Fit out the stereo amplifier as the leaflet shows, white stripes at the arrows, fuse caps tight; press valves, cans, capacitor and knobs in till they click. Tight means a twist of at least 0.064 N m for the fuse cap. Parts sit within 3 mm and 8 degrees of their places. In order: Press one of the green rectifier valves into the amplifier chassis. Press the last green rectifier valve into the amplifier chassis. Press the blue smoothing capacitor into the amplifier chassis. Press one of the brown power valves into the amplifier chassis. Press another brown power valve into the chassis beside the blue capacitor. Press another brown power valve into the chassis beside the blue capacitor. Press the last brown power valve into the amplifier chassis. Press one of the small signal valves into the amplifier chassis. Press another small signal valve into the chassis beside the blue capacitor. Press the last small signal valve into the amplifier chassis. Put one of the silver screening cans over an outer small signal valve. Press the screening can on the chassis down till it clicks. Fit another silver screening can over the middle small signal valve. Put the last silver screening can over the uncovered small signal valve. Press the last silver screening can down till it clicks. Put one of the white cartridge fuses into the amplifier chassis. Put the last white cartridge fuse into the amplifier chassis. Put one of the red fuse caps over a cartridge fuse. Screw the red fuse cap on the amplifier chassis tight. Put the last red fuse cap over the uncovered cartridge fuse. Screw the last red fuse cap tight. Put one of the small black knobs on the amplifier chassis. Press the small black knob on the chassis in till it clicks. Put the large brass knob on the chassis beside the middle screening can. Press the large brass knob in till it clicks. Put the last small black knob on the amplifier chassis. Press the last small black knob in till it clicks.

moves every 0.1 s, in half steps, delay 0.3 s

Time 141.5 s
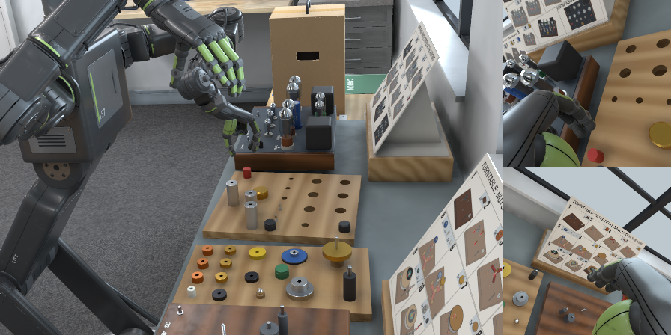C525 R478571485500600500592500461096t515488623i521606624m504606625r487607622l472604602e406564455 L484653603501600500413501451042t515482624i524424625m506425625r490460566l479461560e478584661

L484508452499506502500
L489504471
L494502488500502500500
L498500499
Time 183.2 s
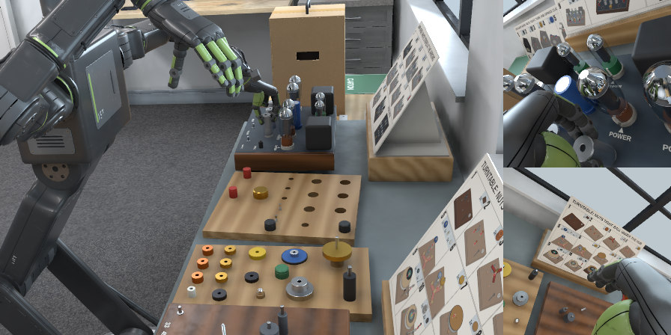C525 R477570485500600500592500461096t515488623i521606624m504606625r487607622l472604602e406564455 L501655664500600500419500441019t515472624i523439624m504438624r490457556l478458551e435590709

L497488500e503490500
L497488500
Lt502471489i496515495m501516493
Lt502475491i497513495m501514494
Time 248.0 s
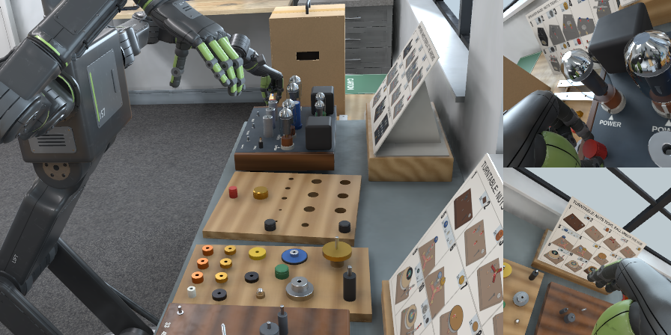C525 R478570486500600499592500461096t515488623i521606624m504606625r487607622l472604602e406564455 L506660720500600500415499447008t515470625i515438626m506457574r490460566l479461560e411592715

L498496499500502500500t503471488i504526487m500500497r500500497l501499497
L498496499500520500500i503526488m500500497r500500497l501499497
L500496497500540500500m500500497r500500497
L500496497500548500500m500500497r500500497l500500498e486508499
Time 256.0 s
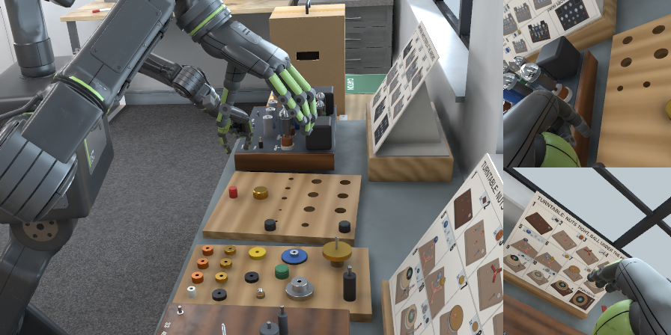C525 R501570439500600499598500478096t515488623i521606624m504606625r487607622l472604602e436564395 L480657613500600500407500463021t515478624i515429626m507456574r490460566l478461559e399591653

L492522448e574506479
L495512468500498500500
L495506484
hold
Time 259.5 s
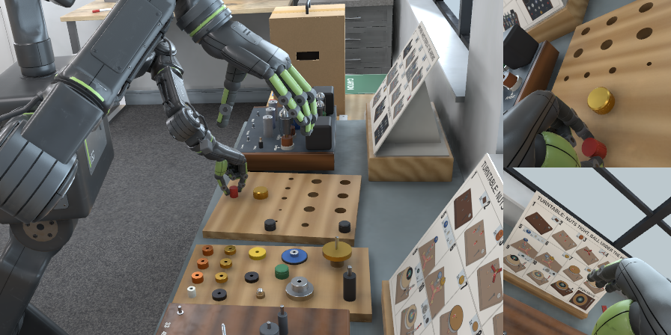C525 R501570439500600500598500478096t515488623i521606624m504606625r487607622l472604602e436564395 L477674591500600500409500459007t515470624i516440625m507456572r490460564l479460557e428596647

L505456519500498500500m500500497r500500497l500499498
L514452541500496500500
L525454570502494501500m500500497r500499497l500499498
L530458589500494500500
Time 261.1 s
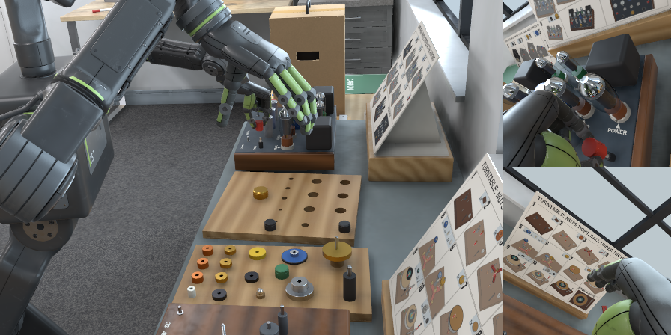C525 R501570439500600499598500478096t515488623i521606624m504606625r487607622l472604602e436564395 L496649643500600499415499447008t515470624i516440625m507455562r490457555l478458551e402590653

hold
hold
L498498499
hold
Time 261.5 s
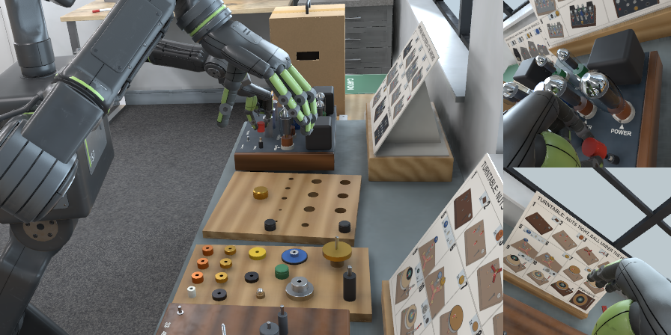C525 R501570439500600499598500478096t515488623i521606624m504606625r487607622l472604602e436564395 L496651644500600500416500446008t515470624i516440625m507455562r490457555l478458551e402590653

L500498497
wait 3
L496502499
L493508499
L493512499500500497500
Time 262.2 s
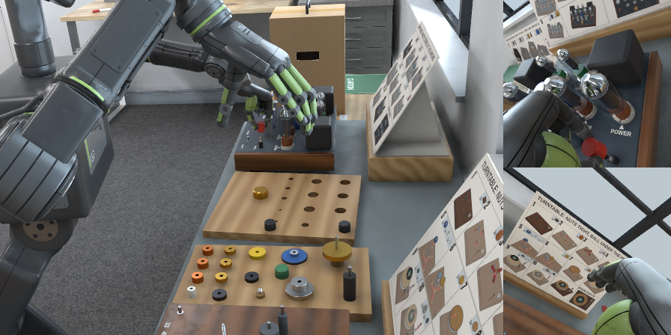C525 R501570439500600499598500478096t515488623i521606624m504606625r487607622l472604602e436564395 L496651644500600500416500447008t515470624i516440625m507455562r490457555l478458551e402590653

L493512499
L494512498
L496512499
L498512499
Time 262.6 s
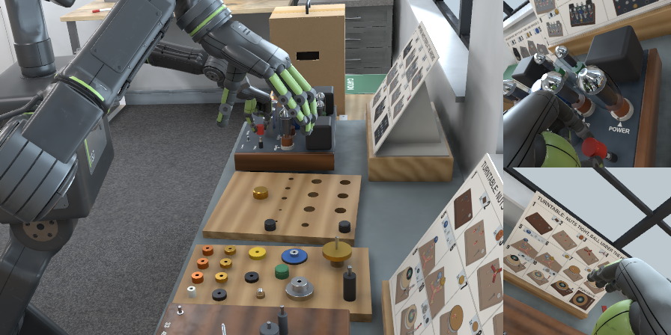C525 R501570439500600499598500478096t515488623i521606624m504606625r487607622l472604602e436564395 L495653644501600500416501447008t515470624i516440625m507455562r490457555l478458551e401590653

L498512499
L498510499
L498508499
L498506499
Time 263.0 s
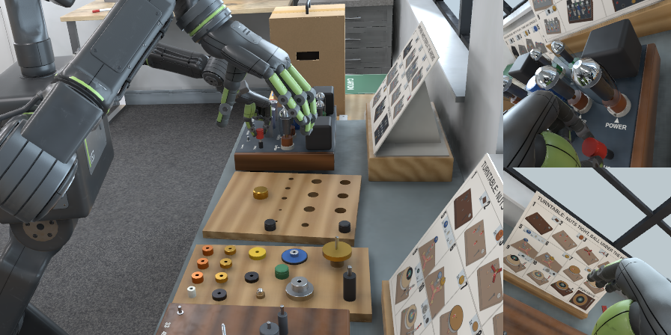C525 R501570439500600499598500478096t515488623i521606624m504606625r487607622l472604602e436564395 L495657644501600500415501447008t515470624i516440625m507455562r490457555l478458551e402591653

L497506500
L497506500t502490498
L498506499
L498508499
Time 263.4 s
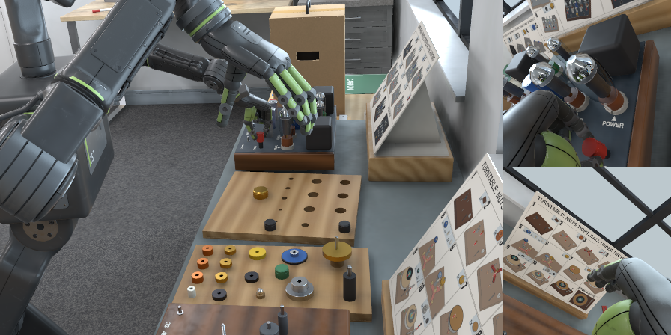C525 R501570439500600499598500478096t515488623i521606624m504606625r487607622l472604602e436564395 L495659644501600500416501447008t515470624i516440625m507455562r490457555l478458551e402591653

L497508500500502500500
L497508500500514500500
L497510500502530501500
L498510499502546501500
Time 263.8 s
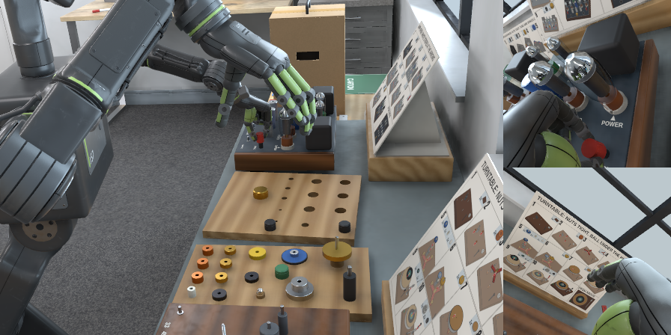C525 R501570438500600500598500478096t515488623i521606624m504606625r487607622l472604602e436564395 L495659644501600501415501447008t515471624i516441625m507455562r490457555l478458551e403591653

L498506499499556502500
L495502496499562502500
L495502496500564500500
L497502498500560500500
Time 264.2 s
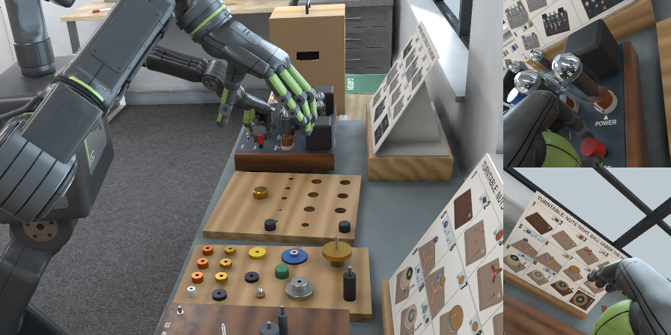C525 R501570439500600499598500478096t515488623i521606624m504606625r487607622l472604602e436564395 L495660644501600500403501475007t516469624i516439625m507455562r490457555l478458551e399591653

L497502498500558500500
L497502498500550500500
L497502498500540500500
L495502496498524499500t501493498i502512496
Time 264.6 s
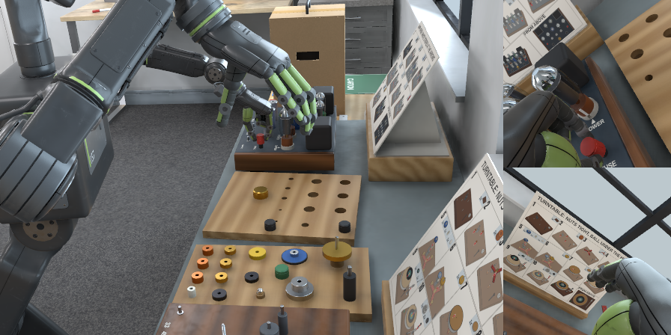C525 R501570439500600499598500478096t515488623i521606624m504606625r487607622l472604602e436564395 L495660644501600500402501519007t516468624i515439625m507455562r490457555l478458551e399591653

hold
hold
hold
L494500498t501496499i501506498
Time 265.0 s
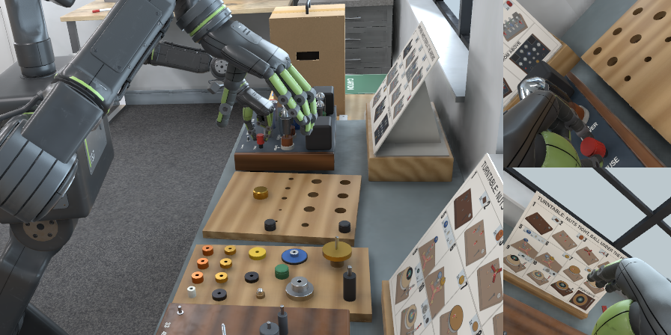C525 R501570439500600499598500478096t515488623i521606624m504606625r487607622l472604602e436564395 L495660644502600499407502537007t516469624i516439625m507455562r490457555l478458551e401591653

Lt500499500i500501500
Lt500502500i500498500
L495500496500498503500t500504500i500497500
L497498498500484500500t500510500i500490500m500500502r500501502l500501501
L498496499500468500500t500511500i500485499m500501505r500502504l500502504
L497496500500452500500i500489500m500501506r500504505l501503504
L498496499500444500500t500505500i500495500m499500506r500502506l501501505
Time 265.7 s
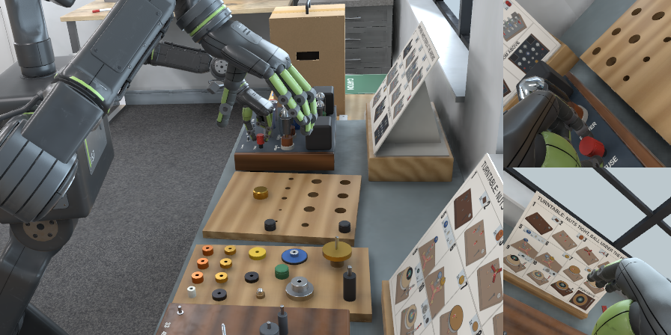C525 R501570439500600499598500478096t515488623i521606624m504606625r487607622l472604602e436564395 L495661644501600499406501535012t515472624i515435625m507455562r490457555l478458551e401591653

L500496497498440499500m499500506
L501496498498440499500i500501500m500501505l500500503
L497498498500450500500r500500502
L488498493502474501500r500500502l500500502
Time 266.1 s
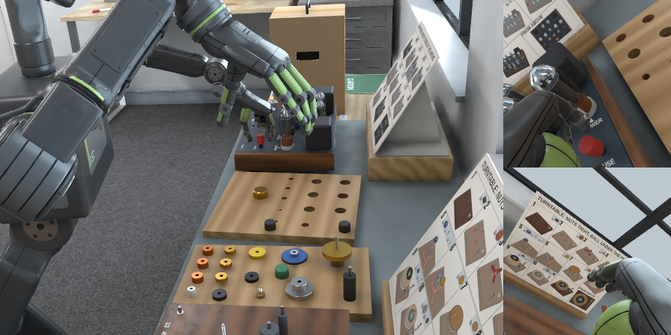C525 R501570439500600499598500478096t515488623i521606624m504606625r487607622l472604602e436564395 L495661644501600500400501505027t515481624i515423625m507456569r490460561l478461555e398591653

L480500487500492503500m500500501r500500502
L478502480
L477502477r500500501
L475500480
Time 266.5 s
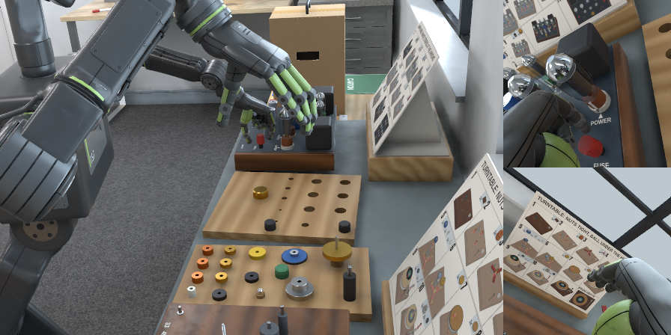C525 R501570439500600499598500478096t515488623i521606624m504606625r487607622l472604602e436564395 L493661643500600500404500472028t515483624i515424625m507457574r490460565l478461559e398590653

L473500486i500504500
L471500495i500506500
L471498505i500506500
L476498514i499505499
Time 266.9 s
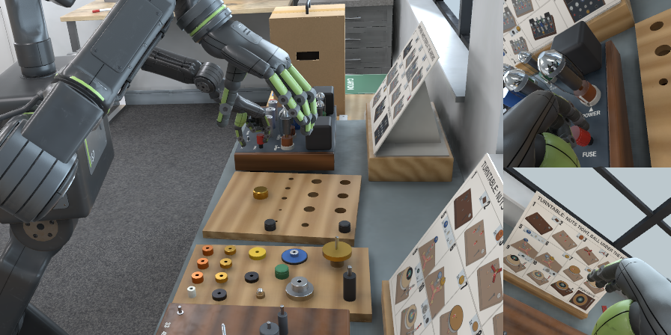C525 R501570439500600499598500478096t515488623i521606624m504606625r487607622l472604602e436564395 L490661639500600500404500472030t515483624i515419625m506457574r490460566l478461559e396590653

L484500523i498503499
L494500528
L504500528i498496500
L517500523i498494501
